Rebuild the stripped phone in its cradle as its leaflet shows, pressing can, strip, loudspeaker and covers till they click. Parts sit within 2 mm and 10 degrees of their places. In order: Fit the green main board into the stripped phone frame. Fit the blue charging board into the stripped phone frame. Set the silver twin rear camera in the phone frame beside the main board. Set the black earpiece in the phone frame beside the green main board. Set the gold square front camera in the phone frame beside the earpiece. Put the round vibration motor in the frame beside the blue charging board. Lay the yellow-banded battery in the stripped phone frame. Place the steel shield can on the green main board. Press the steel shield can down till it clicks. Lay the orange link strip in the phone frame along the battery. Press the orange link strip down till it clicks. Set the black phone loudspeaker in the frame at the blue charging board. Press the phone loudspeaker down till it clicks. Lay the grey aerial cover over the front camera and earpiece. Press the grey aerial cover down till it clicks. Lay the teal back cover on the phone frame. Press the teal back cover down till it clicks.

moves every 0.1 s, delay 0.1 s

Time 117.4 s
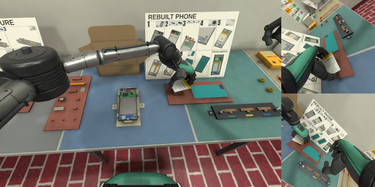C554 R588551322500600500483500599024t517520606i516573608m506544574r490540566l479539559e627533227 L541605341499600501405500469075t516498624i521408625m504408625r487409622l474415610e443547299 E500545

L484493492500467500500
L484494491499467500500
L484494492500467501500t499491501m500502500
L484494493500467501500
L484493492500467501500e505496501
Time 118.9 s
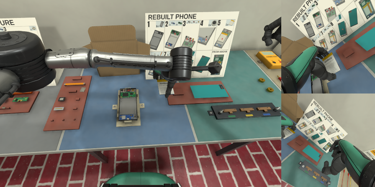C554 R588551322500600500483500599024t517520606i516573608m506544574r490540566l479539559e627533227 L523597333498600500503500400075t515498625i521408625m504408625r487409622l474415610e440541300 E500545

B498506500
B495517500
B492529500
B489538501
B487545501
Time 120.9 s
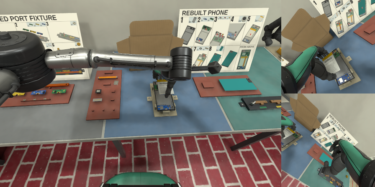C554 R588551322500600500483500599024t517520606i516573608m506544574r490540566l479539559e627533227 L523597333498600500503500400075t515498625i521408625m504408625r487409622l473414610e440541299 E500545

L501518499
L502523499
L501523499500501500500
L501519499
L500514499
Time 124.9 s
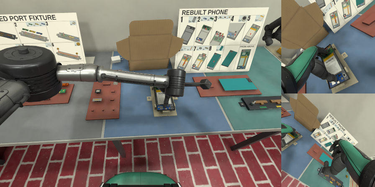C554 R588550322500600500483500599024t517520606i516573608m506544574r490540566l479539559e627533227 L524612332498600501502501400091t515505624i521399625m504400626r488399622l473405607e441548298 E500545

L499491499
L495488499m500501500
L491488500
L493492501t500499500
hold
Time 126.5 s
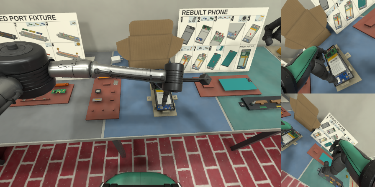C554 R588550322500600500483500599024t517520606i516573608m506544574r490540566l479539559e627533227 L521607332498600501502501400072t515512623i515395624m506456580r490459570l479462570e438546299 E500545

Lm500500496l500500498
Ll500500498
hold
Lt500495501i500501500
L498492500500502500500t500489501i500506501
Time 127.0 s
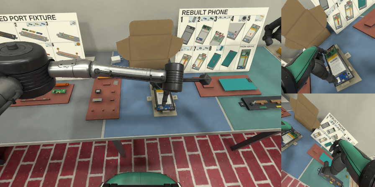C554 R588550322500600500483500599024t517520606i516573608m506544574r490540566l479539559e627533227 L521607332498600501502501400071t515511623i515396624m506457574r490460566l478461560e438546299 E500545

L495483502500505500500t500485501i500511501
L489478505500511500500t500487497i500510500
L483479508500517500500t500488491e468484497
L477484511500521500500t500487483i499508491e462485494
L474492512499522499500i500511484
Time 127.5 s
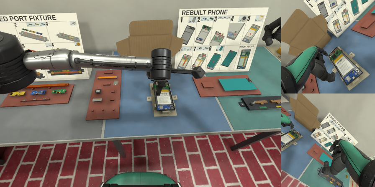C554 R588551322500600500483500599024t517520606i516573608m506544574r490540566l479539559e627533227 L514597336498600502478501403040t516489616i515412624m506457574r490460566l478461560e425539298 E500545

L473498512499523499500t501490490i501511483
L472499513500523499500t501491497i502509490
L472499514500522499500t500496499i501509497
L472499514499522499500t500497500i500504500
L472500513499522500500i500504500
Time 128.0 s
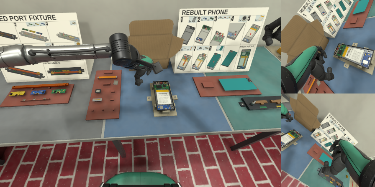C554 R588550322500600500483500599024t517520606i516573608m506544574r490540566l479539559e627533227 L501596342499600502443501418022t516479607i517427608m506457574r490460566l478461560e409538292 E500545

L472500513500522500500e482495489
L472500514500522499500t500503500i500502499
L472500515500522499500t500499499i501504498m500500498r500500498l501499498
L472500514500522500500t500499500i500500499m501500500r500500499l501500500
L472500513500523500500i500499501m500500501
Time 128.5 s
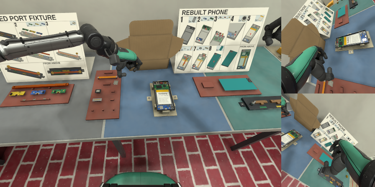C554 R588550322500600500483500599024t517520606i516573608m506544574r490540566l479539559e627533227 L485597350500600501414501448019t516478606i517431607m506457573r490460565l479461559e400537286 E500545

L473502513499523499500m500500501r500500501l500500501
L474505513499523499500
L477510512500523500500
L480517510500523500500
L484522507500519500500
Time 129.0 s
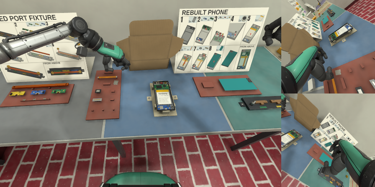C554 R588550322500600500483500599024t517520606i516573608m506544574r490540566l479539559e627533227 L470601357502600500400502493019t516477607i517429608m506457574r490460566l479461560e404545287 E500545

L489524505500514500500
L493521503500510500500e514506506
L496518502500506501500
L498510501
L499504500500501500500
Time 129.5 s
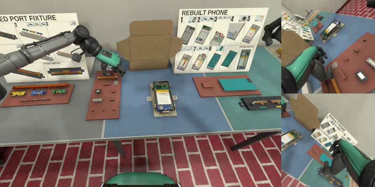C554 R588551322500600500483500599024t517520606i516573608m506544574r490540566l479539559e627533227 L467611359502600499400502509019t516477607i517429608m506457574r490460566l479461560e410548290 E500545

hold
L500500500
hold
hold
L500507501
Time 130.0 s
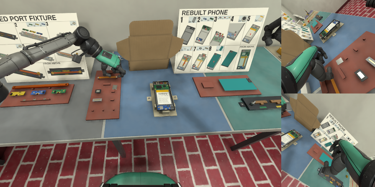C554 R588551322500600500483500599024t517520606i516573608m506544574r490540566l479539559e627533227 L467612359502600499401502510019t516477607i517429608m506457574r490460566l479461560e411549290 E500545

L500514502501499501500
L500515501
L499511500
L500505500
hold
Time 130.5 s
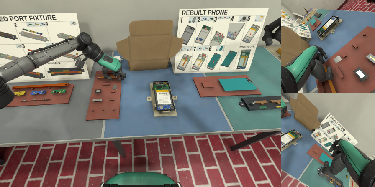C554 R588551322500600500483500599024t517520606i516573608m506544574r490540566l479539559e627533227 L466618360501600500400501509019t516477607i517429608m506457574r490460566l479461560e412552290 E500545

hold
L500500500
L500498500t500501500i500499500
L500489499500499500500
L499480496500497500500
L498481488500491499500
L498488481500486499500
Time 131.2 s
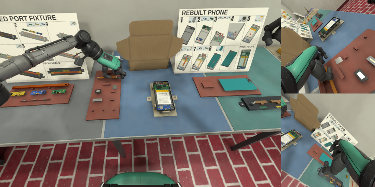C554 R588551322500600500483500599024t517520606i516573608m506544574r490540566l479539559e627533227 L466612359501600500400501505020t516477607i517429608m506457574r490460566l479461560e406549288 E500545

L498502481499486499500e473495483
L499514487499490499500
L500518493500495499500
L501516497500498500500
L501509500
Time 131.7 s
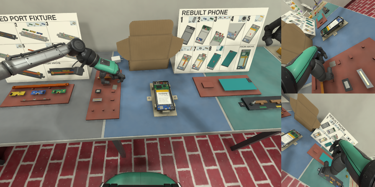C554 R588551322500600500483500599024t517520606i516573608m506544574r490540566l479539559e627533227 L466616352502600500401502487020t516478607i517429608m506457574r490460566l479461560e398549282 E500545

L500503500
hold
hold
hold
L500502501
L500504501
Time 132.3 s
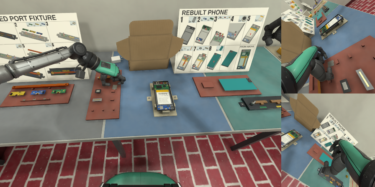C554 R588551322500600500483500599024t517520606i516573608m506544574r490540566l479539559e627533227 L466618352502600500401502487020t516478607i517429608m506457574r490460566l479461560e399550282 E500545

L500505501
L500505500
L500505500
L500504500
L500504500
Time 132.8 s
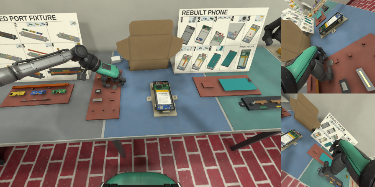C554 R588551322500600500483500599024t517520606i516573608m506544574r490540566l479539559e627533227 L466621352502600500401502487020t516478607i517429608m506457574r490460566l479461560e400552283 E500545

L500504499
L500504499
L500504500
L500500500
hold
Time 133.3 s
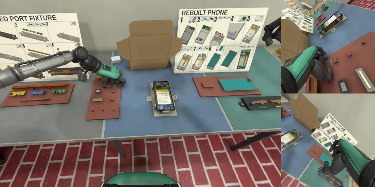C554 R588550322500600500483500599024t517520606i516573608m506544574r490540566l479539559e627533227 L466622352502600500401502486020t516478606i517429608m506457574r490460566l479461560e400553283 E500545

hold
hold
Li499500500
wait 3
Lt500498500i500502500
Lt501495500i501505500
hold
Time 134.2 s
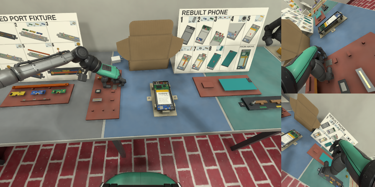C554 R588551322500600500483500599024t517520606i516573608m506544574r490540566l479539559e627533227 L466622352502600500401502487019t517477607i517430608m506457574r490460566l479461560e400553283 E500545

L500501500i501505500
Lt500498500i500505500
Lt500498500i500505500
Lt500497500i500505500
Lt500496500i500505500
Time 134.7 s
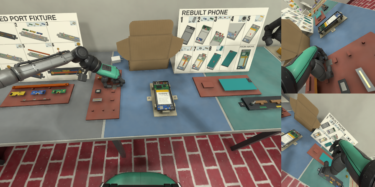C554 R588551322500600500483500599024t517520606i516573608m506544574r490540566l479539559e627533227 L466622352502600500401502486011t517473606i518437608m506457574r490460566l479461560e400553283 E500545

Lt500496500i500505500
Lt500500499i500501499
Lt500498498i500502498m500500498r500500498l500500498
L500501500m500500497r500500497
Lt500497499i500504499m500500497l501500497
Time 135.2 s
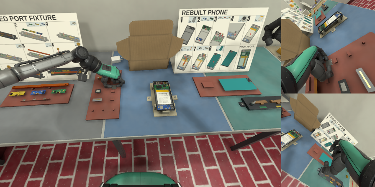C554 R588551322500600500483500599024t517520606i516573608m506544574r490540566l479539559e627533227 L466622352502600500401502487009t517471606i518438608m506457573r490460565l478461559e400553283 E500545

Li501504499m500500497r500500497
L500500499
Lm500500498r500499498l500499498
hold
L500500500
L500499500
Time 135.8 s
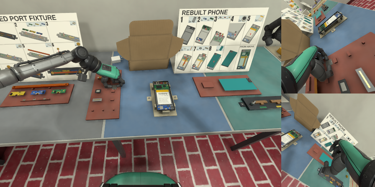C554 R588551322500600500483500599024t517520606i516573608m506544574r490540566l479539559e627533227 L466622352502600500401502487009t518470607i518438608m506457569r490459561l479460555e400553283 E500545

L500496500
L500493500
L500491500
L500489500
L500488500
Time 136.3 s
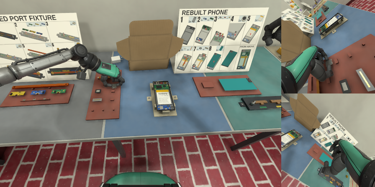C554 R588551322500600500483500599024t517520606i516573608m506544574r490540566l479539559e627533227 L466619352502600500401502487008t518470607i518438609m506457569r490459561l479460555e399551282 E500545

L500491500
hold
hold
hold
L503487499500496500500
L507474499500491500500
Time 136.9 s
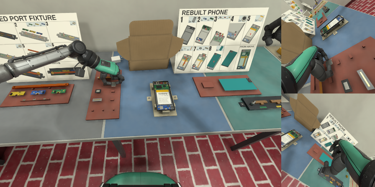C554 R588551322500600500483500599024t517520606i516573608m506544574r490540566l479539559e627533227 L466616352502600500401502486008t518470607i518438609m506457569r490459561l479460555e398549282 E500545

L514468498500483500500
L522470497500475500500e491478498
L530479497500472500500
L535489497500471500500
L539496496500470500500
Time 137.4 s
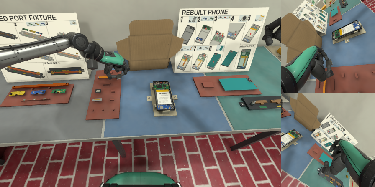C554 R588550322500600500483500599024t517520606i516573608m506544574r490540566l479539559e627533227 L478602351501600501414502448008t518470607i518438609m506457569r490459561l479460555e396540283 E500545

L540499496501470500500
L540499496501471500500
L540499496501470500500
L540500497501470500500
L540501497501470500500
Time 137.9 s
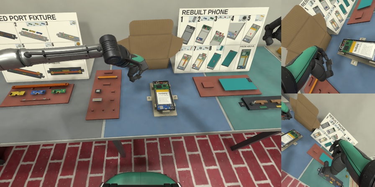C554 R588550322500600500483500599024t517520606i516573608m506544574r490540566l479539559e627533227 L497601349501600503450503414008t518470607i518438609m506457569r490459561l479460555e408540291 E500545

L538504497501470501500e553507517
L536508497501471501500e556507513
L528515497501475501500
L519523498500481501500
L510523499500487500500
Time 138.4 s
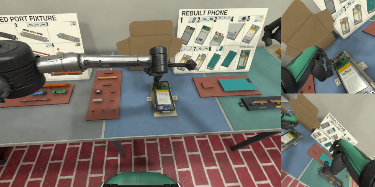C554 R588551322500600500483500599024t517520606i516573608m506544574r490540566l479539559e627533227 L516605348499600504500504400008t518470607i518438609m506457569r490459561l479460555e434545298 E500545

L505519499500492500500
L502511500
hold
hold
hold
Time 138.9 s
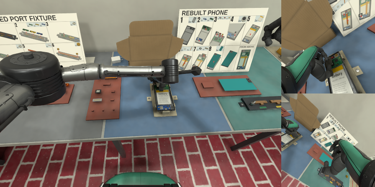C554 R588551322500600500483500599024t517520606i516573608m506544574r490540566l479539559e627533227 L520613347498600504513504401008t518470607i518438609m506457569r490459561l479460555e442550298 E500545

L499501499501500499500
L499503498502501497500
L499504498
L499503499
L500503500
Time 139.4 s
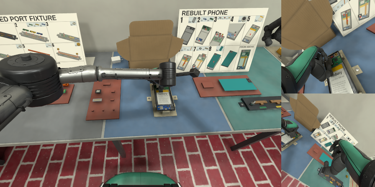C554 R588551322500600500483500599024t517520606i516573608m506544574r490540566l479539559e627533227 L519615347501600506512505401008t518470607i518438609m506457569r490459561l479460555e440551297 E500545

L500504500
L500503500
L500503500500500499500
L500503500
L500504500
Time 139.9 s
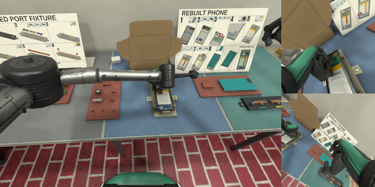C554 R588551322500600500483500599024t517520606i516573608m506544574r490540566l479539559e627533227 L520616347502600506513505401008t518470607i518438609m506457569r490459561l479460555e440553297 E500545

L500500500
hold
hold
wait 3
L500499500
hold
